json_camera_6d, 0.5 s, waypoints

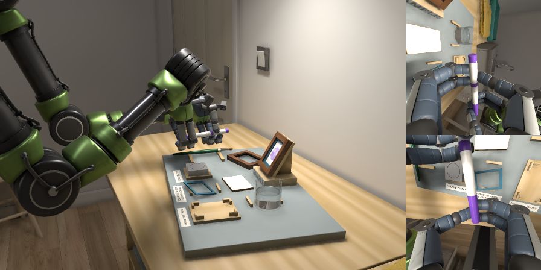R -52 26 965, 4 85 53, 40 47 -78, 0, tips 0 -7 125, 12 7 129, -12 6 127. L 38 2 984, 40 64 -66, 5 -73 -68, 6, tips 0 12 128, 12 -12 130, -12 -10 130. Base. Camera 1310, -2 -95 -30
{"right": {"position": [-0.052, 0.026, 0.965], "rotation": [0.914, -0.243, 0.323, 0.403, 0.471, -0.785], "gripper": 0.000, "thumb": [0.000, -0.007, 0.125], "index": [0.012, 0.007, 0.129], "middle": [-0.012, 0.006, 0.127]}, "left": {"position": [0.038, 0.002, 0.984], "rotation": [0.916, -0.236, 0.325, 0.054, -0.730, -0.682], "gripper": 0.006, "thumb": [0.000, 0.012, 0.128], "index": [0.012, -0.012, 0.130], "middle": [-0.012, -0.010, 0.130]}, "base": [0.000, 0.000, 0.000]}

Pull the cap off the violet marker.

{"right": {"position": [-0.053, 0.027, 0.965], "rotation": [0.914, -0.246, 0.322, 0.403, 0.472, -0.784], "gripper": 0.000, "thumb": [0.000, -0.003, 0.126], "index": [0.012, 0.003, 0.128], "middle": [-0.012, 0.003, 0.128]}, "left": {"position": [0.039, 0.002, 0.985], "rotation": [0.917, -0.233, 0.325, 0.055, -0.730, -0.681], "gripper": 0.000, "thumb": [0.000, 0.001, 0.122], "index": [0.012, 0.000, 0.124], "middle": [-0.012, 0.000, 0.124]}, "base": [0.000, 0.000, 0.000]}
